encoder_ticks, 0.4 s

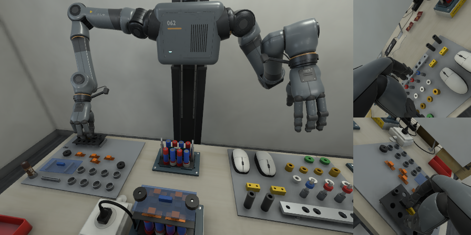R joints -40 100 -14 119 -9 -11 94, 392 -395 788, 1 0 -100, 99 17 1, 14, tips 17 32 123, 25 62 125, 6 63 125, -13 41 66. L joints -3 38 2 139 25 -103 10, 438 346 946, -13 27 -96, -98 11 16, 96, tips 17 13 122, 29 -106 123, 6 -107 125, -18 -107 121. Torso joints 637. Base. Camera 885 39 1190, -85 -10 -52, -11 99 -2
1589,3180,1883,3398,1940,1921,3118,14,17,32,123,25,62,125,6,63,125,-13,41,66,2019,2477,2070,3626,2337,877,2164,96,17,13,122,29,-106,123,6,-107,125,-18,-107,121,637,0,0,2048

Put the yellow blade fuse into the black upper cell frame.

1665,3169,1808,3393,1955,1913,3096,6,17,36,123,25,56,125,6,62,124,-13,41,67,2019,2477,2070,3626,2337,878,2164,96,17,13,122,29,-106,123,6,-107,125,-18,-107,121,637,0,0,2048
